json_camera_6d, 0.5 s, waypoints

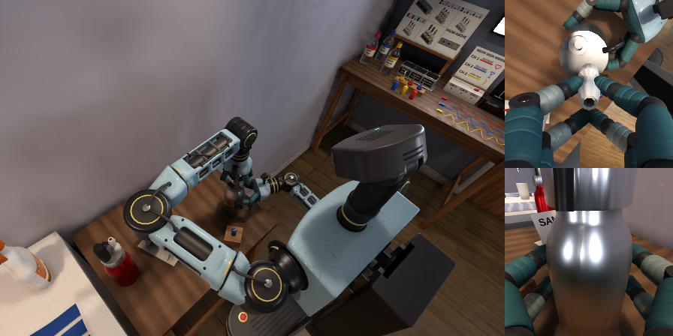R -65 101 1018, -95 21 -21, -30 -77 57, 66, tips 19 -41 131, 19 42 131, -19 42 131, -19 -42 131. L -54 46 892, -11 63 77, 97 24 -6, 7, tips 19 11 130, 19 -12 131, -19 -5 128, -19 6 128. Base. Camera 951, 11 -62 -77
{"right": {"position": [-0.065, 0.101, 1.018], "rotation": [0.039, -0.605, -0.795, -0.297, -0.767, 0.569], "gripper": 0.066, "thumb": [0.019, -0.041, 0.131], "index": [0.019, 0.042, 0.131], "middle": [-0.019, 0.042, 0.131], "ring": [-0.019, -0.042, 0.131]}, "left": {"position": [-0.054, 0.046, 0.892], "rotation": [0.217, -0.743, 0.633, 0.970, 0.237, -0.056], "gripper": 0.007, "thumb": [0.019, 0.011, 0.130], "index": [0.019, -0.012, 0.131], "middle": [-0.019, -0.005, 0.128], "ring": [-0.019, 0.006, 0.128]}, "base": [0.000, 0.000, 0.000]}

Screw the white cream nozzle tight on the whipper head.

{"right": {"position": [-0.065, 0.103, 1.020], "rotation": [0.036, -0.607, -0.794, -0.299, -0.765, 0.571], "gripper": 0.052, "thumb": [0.018, -0.015, 0.126], "index": [0.020, 0.003, 0.121], "middle": [-0.018, 0.003, 0.121], "ring": [-0.018, -0.003, 0.122]}, "left": {"position": [-0.069, 0.034, 0.900], "rotation": [0.973, -0.092, 0.211, 0.203, 0.774, -0.599], "gripper": 0.000, "thumb": [0.019, -0.005, 0.123], "index": [0.019, 0.012, 0.118], "middle": [-0.019, 0.010, 0.119], "ring": [-0.019, -0.011, 0.118]}, "base": [0.000, 0.000, 0.000]}
